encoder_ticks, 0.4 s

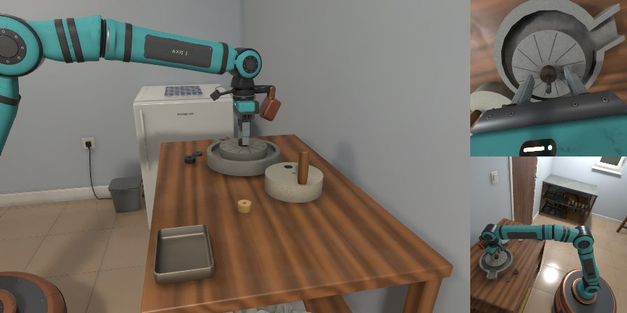R joints -4 23 78 0 79 15, 883 53 884, 0 0 -100, 20 98 0, 60. Camera 537 -803 1185, 32 87 -37, 94 -35 -1
2005,2308,2933,2046,2948,2219,60

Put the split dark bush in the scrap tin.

2005,2309,2943,2047,2937,2219,60
